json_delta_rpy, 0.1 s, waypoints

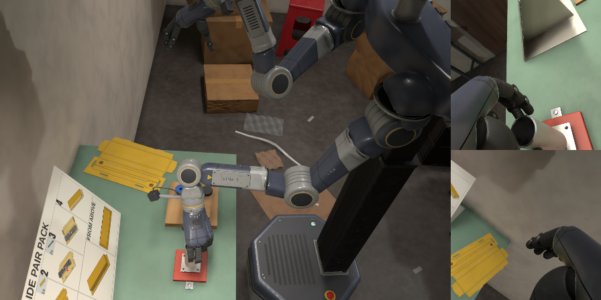R 542 -117 519, 0 0 -100, 100 0 0, 96, tips 15 -12 123, 21 106 124, 4 106 125, -13 107 122, -28 104 102. L 538 290 121, 1 0 -100, 20 -98 0, 43, tips 15 -18 124, 23 -75 126, 6 -75 125, -10 -40 66, -21 -39 60. Base. Camera 546 842 1173, -9 -66 -75, -100 6 7

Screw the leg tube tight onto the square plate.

{"right": {"position": {"x": 0.0, "y": 0.5, "z": 0.0}}, "left": {"position": {"x": -0.6, "y": -1.3, "z": 1.2}, "rotation": {"roll": 0.2, "pitch": 0.7, "yaw": 20.9}, "grip": 0.43, "thumb": {"thumb_x": -0.8, "thumb_y": -0.3, "thumb_z": 0.0}, "index": {"index_x": 0.0, "index_y": 0.1, "index_z": 0.0}, "middle": {"middle_x": 0.0, "middle_y": -0.3, "middle_z": 0.0}, "ring": {"ring_x": -0.1, "ring_y": 0.1, "ring_z": -0.8}, "little": {"little_x": 0.3, "little_y": 0.0, "little_z": -0.6}}, "base": {"forward": -0.5, "left": 0.0, "turn_left": 0.0}}
